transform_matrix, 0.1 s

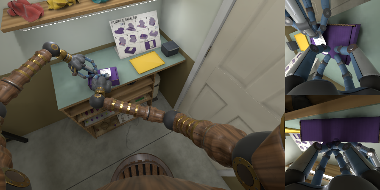R 730 187 953, 93 0 -37, 26 71 65, 1, tips 0 -10 178, 11 0 179, 1 11 179, -10 0 179. L 788 265 950, 7 -57 -82, -77 49 -41, 24, tips 0 22 178, 22 0 179, 0 -22 179, -22 0 179. Base. Head -7 57. Camera 104 -6 1645, 53 -7 -84, -13 -99 0
right matrix: -0.264 0.265 0.927 0.730 0.703 0.711 -0.002 0.187 -0.660 0.652 -0.374 0.953; gripper: 0.001; thumb: 0.000 -0.010 0.178; index: 0.011 0.000 0.179; middle: 0.001 0.011 0.179; ring: -0.010 0.000 0.179
left matrix: -0.631 -0.772 0.071 0.788 -0.662 0.488 -0.569 0.265 0.405 -0.406 -0.819 0.950; gripper: 0.024; thumb: 0.000 0.022 0.178; index: 0.022 0.000 0.179; middle: 0.000 -0.022 0.179; ring: -0.022 0.000 0.179
base: 0.000 0.000 0.000
head: -0.128 0.998

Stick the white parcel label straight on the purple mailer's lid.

right matrix: -0.265 0.265 0.927 0.730 0.703 0.711 -0.003 0.187 -0.660 0.651 -0.375 0.953; gripper: 0.000; thumb: 0.000 0.001 0.172; index: -0.006 0.001 0.169; middle: -0.001 -0.007 0.168; ring: 0.008 0.000 0.168
left matrix: -0.629 -0.775 0.068 0.787 -0.662 0.488 -0.569 0.265 0.408 -0.403 -0.820 0.941; gripper: 0.041; thumb: 0.000 0.038 0.185; middle: 0.000 -0.023 0.179; ring: -0.038 0.001 0.184
